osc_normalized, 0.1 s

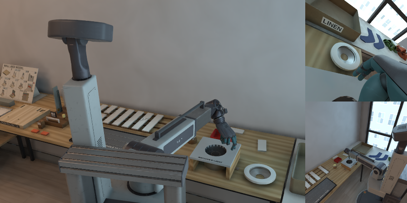R 589 -313 144, 3 3 -100, -62 -78 -4, 58, tips 15 11 122, 24 84 123, 6 84 123, -9 31 78, -18 32 71. Base. Camera -1056 -376 1196, 87 25 -43, 25 -97 -6

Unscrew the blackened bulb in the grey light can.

[0.015, 0.110, -0.001, 0.008, -0.006, -0.178, -0.24, 0.000, 0.000, 0.000, 0.000, 0.000, 0.000, 0.000, 0.000, 0.000, 0.000, 0.000, 0.000, 0.000, 0.000, 0.000, 0.000, 0.000, 0.000]
